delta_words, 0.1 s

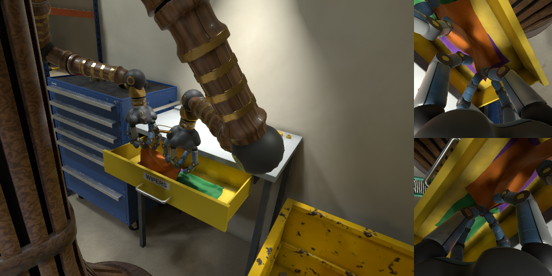R -79 520 870, -18 98 7, 53 4 85, 0, tips 0 -2 178, 45 0 179, 0 17 176, -45 0 179. L -231 493 966, 13 99 -8, -41 -2 -91, 0, tips 0 5 176, 45 0 179, 0 -14 176, -45 0 179. Base. Camera 1342, 3 41 91, 100 -8 0

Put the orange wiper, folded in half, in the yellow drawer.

R right 5 down 7 away 7 tipaway 3 tipright 2t500523483i500500500m500471481r500500500 L right 5 down 11 away 7 tipaway 3 tipright 2t500481486i500500500m500529479r500500501 B500500500
